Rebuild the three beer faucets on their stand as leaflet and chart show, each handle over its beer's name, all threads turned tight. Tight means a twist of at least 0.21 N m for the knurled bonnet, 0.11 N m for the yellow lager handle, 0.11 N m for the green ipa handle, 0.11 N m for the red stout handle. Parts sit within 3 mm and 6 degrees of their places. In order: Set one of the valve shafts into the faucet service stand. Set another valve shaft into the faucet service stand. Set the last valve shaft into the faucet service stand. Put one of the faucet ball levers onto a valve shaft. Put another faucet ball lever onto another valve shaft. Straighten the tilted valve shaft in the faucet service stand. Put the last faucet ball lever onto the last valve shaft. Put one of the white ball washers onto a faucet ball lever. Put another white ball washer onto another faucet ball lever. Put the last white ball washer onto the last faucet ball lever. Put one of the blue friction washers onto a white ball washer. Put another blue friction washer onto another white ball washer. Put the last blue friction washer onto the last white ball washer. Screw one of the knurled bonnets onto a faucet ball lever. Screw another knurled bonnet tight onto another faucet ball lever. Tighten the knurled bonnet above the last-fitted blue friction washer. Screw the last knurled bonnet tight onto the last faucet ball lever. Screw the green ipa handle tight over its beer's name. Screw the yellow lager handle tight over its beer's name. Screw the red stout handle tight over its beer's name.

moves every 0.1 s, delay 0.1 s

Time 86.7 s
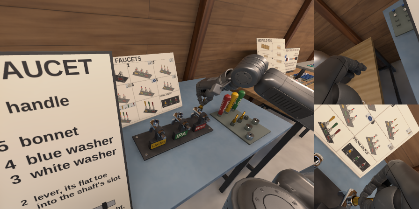C535 R554575367514597520442492581000t516541623i517551625m506544567r490541560l478540554e619552291 L403552228500600500570500429096t515512623i521394624m504394625r487393622l472396602e387548154 E455529

R499499501500513500500
R499499501500509500500t500501500i500500499m500500501r500500501l501500501
Rt500495501i499507501m500499505r500500503l500500502
Rt499491501i498511501m500499507r500499506
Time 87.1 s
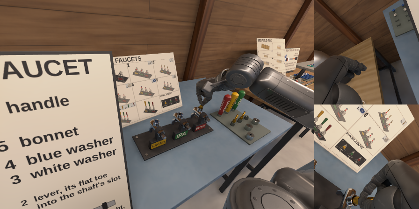C535 R554575367517597518455492589000t516541624i517551624m506544567r490542560l479540554e618551293 L404552228500600500570500429096t515512623i521394624m504394625r487393622l472396602e387548154 E455529

Rt499490501i498512501m500500502l500500502
Ri499506500m500500502r500499503
Rt500498500m500500502l500500502
hold
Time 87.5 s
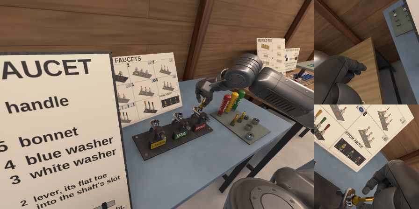C535 R553575367517597518455492589007t515531625i515562625m506543572r490541565l478540557e618551293 L403552228500600500570500429096t515512623i521394624m504394625r487393622l472396602e387548154 E455529

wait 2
R501497500l501499501
R503495501
R504494502
R503494502
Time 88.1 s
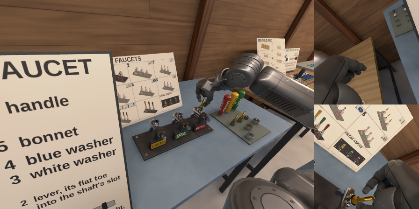C535 R554574368517597518455492589007t515531625i515563625m507543574r490540566l479539559e618551293 L403552228500600500570500429096t515512623i521394624m504394625r487393622l472396602e387548154 E455529

hold
R500498500
hold
Rt500506500i500496500
hold
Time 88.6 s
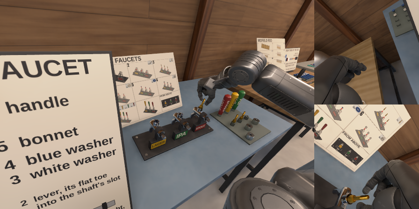C535 R555573368517597518455492589007t515531625i515563625m507543574r490540566l479539559e618550293 L403552228500600500570500429096t515512623i521394624m504394625r487393622l472396602e387548154 E455529

Rt500506500i500496500
Rt500505500i500496500
Rt500505500i500496500
Rt500501500i500499500
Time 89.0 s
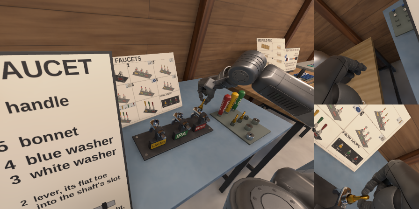C535 R555573368517597518455492589000t515538625i516558625m507543575r490540566l479539559e618550293 L403552228500600500570500429096t515512623i521394624m504394625r487393622l472396602e387548154 E455529

Rt501505498i501495498m500500499r500500499
Rt501507497i501493497m500500497r500500497l500500497
hold
Rt500508497i501493498m500500497r500500497
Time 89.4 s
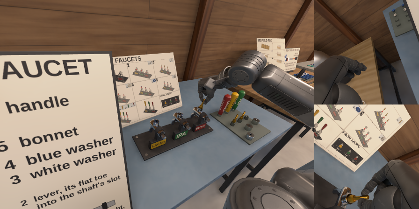C535 R555573368517597518455492589000t515539625i516557625m507543573r490540565l479539558e618550293 L403552228500600500570500429096t515512623i521394624m504394625r487393622l472396602e387548154 E455529

Rm500500497r500500497l501501498
Rm500500497l501501498
Rm500500497r500500497l500501498
Rt501506499i501494499
Rt500502500i500498500m500500501r500500501l500500501
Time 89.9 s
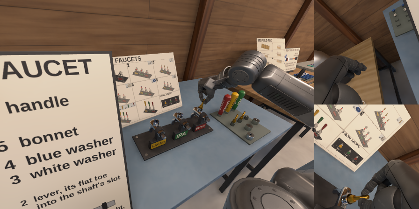C535 R555573368517597518455492589000t515539624i516557625m507544569r491540560l479540554e618550292 L403552228500600500570500429096t515512623i521394624m504394625r487393622l472396602e387548154 E455529

Rt500499500i500501500
Ri500501499
Rt500498499i500502499
Rt500498500i500503500
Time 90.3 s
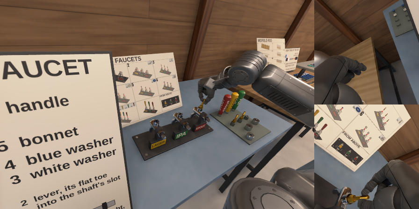C535 R555573368517597518455492589000t515537625i516558626m507544569r491540561l479540555e618550293 L403552228500600500570500429096t515512623i521394624m504394625r487393622l472396602e387548154 E455529

Rt500498500
Rt500497500m500500502r500500502l500499501
Rl500499503
Rm500500502r500500502l500499503
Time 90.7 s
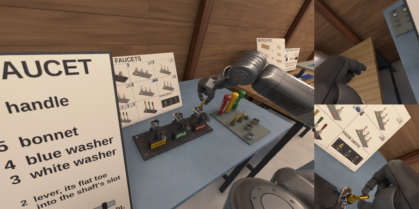C535 R555573368517597518455492589002t515535624i516561625m507544570r491540562l479540556e618550292 L403552228500600500570500429096t515512623i521394624m504394625r487393622l472396602e387548154 E455529

Rt501503500i500497500m499500503r499500503l500500503
R498499500t500504500i500495500l500500502
Rt500504500i500495500m500500502
Rt500504500i500495500r500500501
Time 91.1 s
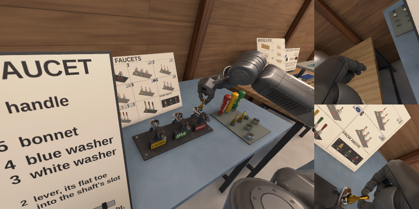C535 R555573368517597518455492589000t515537624i516558626m506544574r490540565l478539560e618550293 L403552228500600500570500429096t515512623i521394624m504394625r487393622l472396602e387548154 E455529

Rt500501500i500498500
Rt501504498i501494497m500500499r500500499l501500499
Rt501506498i501492497m500500497r500500497l501500497
Rt501508497
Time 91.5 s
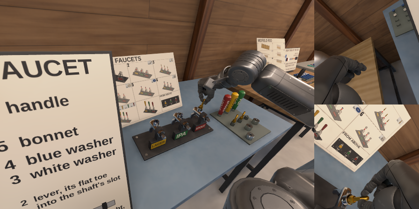C535 R555573368517597518455492589000t515537624i516556625m506544574r490540565l479539559e618550293 L403552228500600500570500429096t515512623i521394624m504394625r487393622l472396602e387548154 E455529

Rt501508498m500500497r500500497l501500497
Ri501493498m500500497r500500497
Rm500500497l500500498
Rm500500497r500500497l500500498
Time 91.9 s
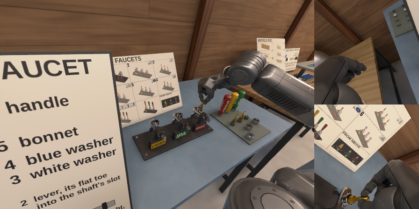C535 R555573368517597518455492589000t515538624i516556626m506544570r490540561l479539556e618550293 L403552228500600500570500429096t515512623i521394624m504394625r487393622l472396602e387548154 E455529

R499497500
R499493500m500500497r500501498l500501498
R499489499501500498500
R497488498503500496500
